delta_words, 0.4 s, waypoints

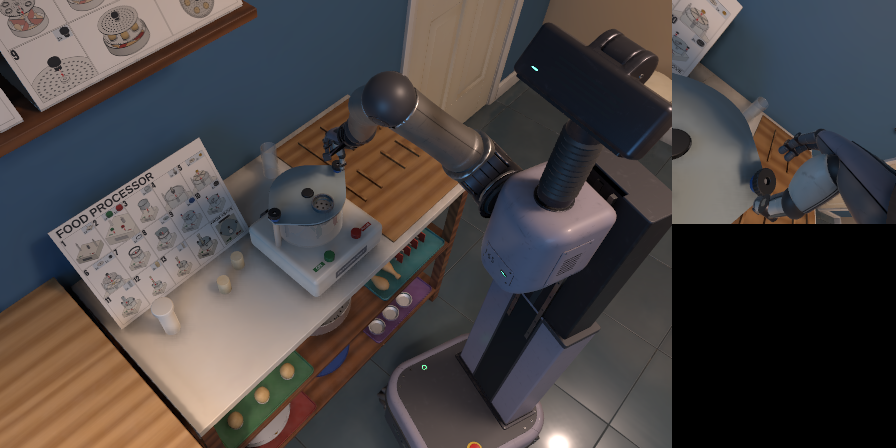R 2 1019 987, 0 100 0, -45 0 89, 56, tips 12 5 105, 20 74 105, 5 74 105, -8 34 55. Base. Camera 1257, 0 80 61, 100 0 0

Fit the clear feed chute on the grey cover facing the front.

R left 73 up 1 away 63 tipaway 2 ccw 7 tipleft 2 open 6t500497500i500502500m500503500r500500500 B500500500
